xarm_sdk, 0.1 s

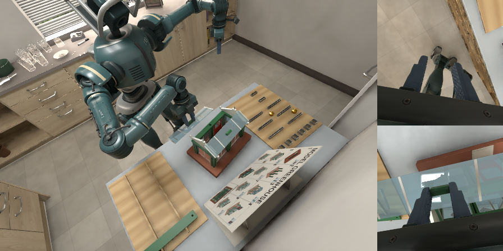R 415 -117 1006, 18 -6 -98, 30 95 -1, 29. L 370 329 1092, 0 0 -100, 40 -92 0, 40. Base. Camera 710 -500 1641, -37 46 -81, 87 47 -13
right.set_servo_cartesian([414.8, -117.0, 1005.8, -179.6, 10.8, 162.5])
right.set_gripper_position(225)
left.set_servo_cartesian([370.1, 329.3, 1091.7, -179.9, -0.1, 23.3])
left.set_gripper_position(312)
base.move(0.0, 0.0, 0.0)

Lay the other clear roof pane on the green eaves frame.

right.set_servo_cartesian([453.8, -82.7, 1019.6, -180.0, 14.4, 163.4])
right.set_gripper_position(0)
left.set_servo_cartesian([370.1, 329.3, 1091.6, -179.9, 0.0, 23.3])
base.move(0.0, 0.2, 0.0)
